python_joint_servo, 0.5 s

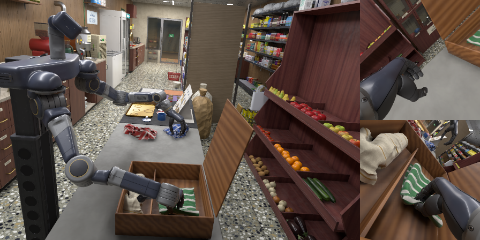R joints 39 57 -59 35 97 -81 -111, 577 -255 47, 17 20 -97, -1 98 20, 0, tips 15 37 124, 23 50 126, 4 51 126, -13 47 122, -27 49 109. L joints 58 63 -77 89 59 -59 12, 584 243 185, 6 -10 -99, -96 25 -9, 30, tips 15 -24 124, 21 -70 125, 4 -70 125, -12 -69 121, -28 -71 109. Torso joints 629. Base. Camera 553 -1110 745, 3 94 -33, 100 0 8
right.servo_j([0.683, 0.987, -1.032, 0.618, 1.694, -1.418, -1.939])
right.gripper.move(0.000)
right.move_thumb(0.015, 0.037, 0.124)
right.move_index(0.023, 0.050, 0.126)
right.move_middle(0.004, 0.051, 0.126)
right.move_ring(-0.013, 0.047, 0.122)
right.move_little(-0.027, 0.049, 0.109)
left.servo_j([1.014, 1.108, -1.335, 1.552, 1.032, -1.034, 0.210])
left.gripper.move(0.030)
left.move_thumb(0.015, -0.024, 0.124)
left.move_index(0.021, -0.070, 0.125)
left.move_middle(0.004, -0.070, 0.125)
left.move_ring(-0.012, -0.069, 0.121)
left.move_little(-0.028, -0.071, 0.109)
torso.move(0.629)
base.move(0.000, 0.000, 0.000)

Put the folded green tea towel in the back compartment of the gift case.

right.servo_j([0.668, 0.996, -1.014, 0.539, 1.704, -1.432, -2.004])
right.move_thumb(0.019, 0.067, 0.111)
right.move_index(0.019, 0.033, 0.117)
right.move_middle(0.004, 0.042, 0.121)
right.move_ring(-0.013, 0.048, 0.122)
right.move_little(-0.028, 0.049, 0.109)
left.gripper.move(0.031)
left.move_thumb(0.015, -0.023, 0.124)
left.move_middle(0.005, -0.070, 0.125)
